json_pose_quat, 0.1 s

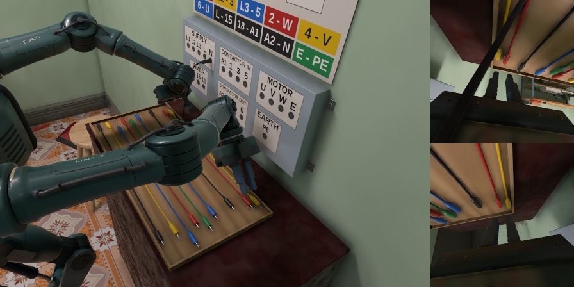R 578 -238 904, -1 -68 -74, 100 0 -1, 17. L 580 246 904, 1 68 -74, -100 1 -1, 17. Base. Camera 190 -631 1465, 45 64 -62, 84 -54 5
{"right": {"position": [0.578, -0.238, 0.904], "rotation": [0.252, 0.657, 0.661, -0.261], "gripper": 0.017}, "left": {"position": [0.580, 0.246, 0.904], "rotation": [0.259, -0.658, 0.660, 0.254], "gripper": 0.017}, "base": [0.000, 0.000, 0.000]}

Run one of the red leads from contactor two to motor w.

{"left": {"position": [0.579, 0.246, 0.904]}}
